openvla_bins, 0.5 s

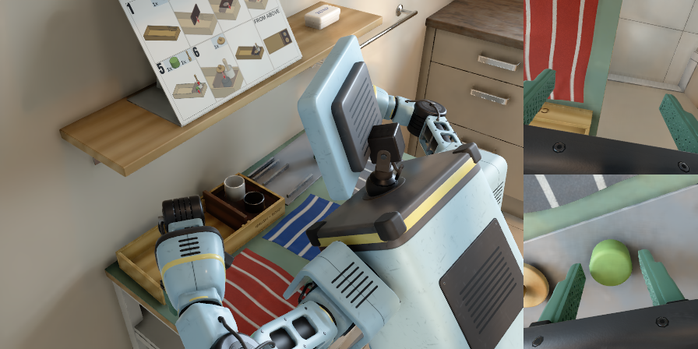R 202 -76 1756, 3 79 61, -69 46 -56, 57. L -134 241 1106, 4 79 61, -69 46 -56, 110. Base. Camera 1052, -4 -79 -61

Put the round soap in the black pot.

128 128 128 128 128 128 100 128 128 128 128 128 128 255 128 128 128
